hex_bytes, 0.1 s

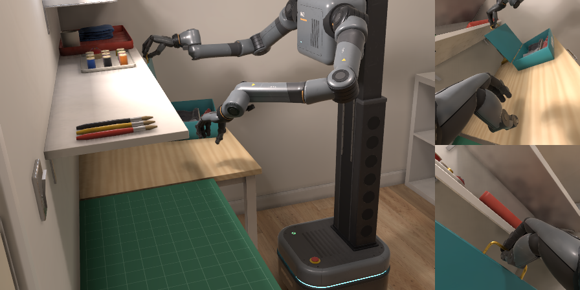R -345 437 2178, -72 69 -7, -69 -73 -6, 0, tips 17 39 123, 24 50 125, 6 50 124, -13 53 121. L -58 663 1706, -18 97 18, 69 26 -68, 40, tips 17 -18 124, 26 -75 125, 6 -75 124, -15 -76 121. Base. Camera 1581, -2 38 93, 100 6 0

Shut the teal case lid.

800800800800800800FFE800800800800800800800800800800800800800800800800800800945800800800800800800800800800800800800800800800
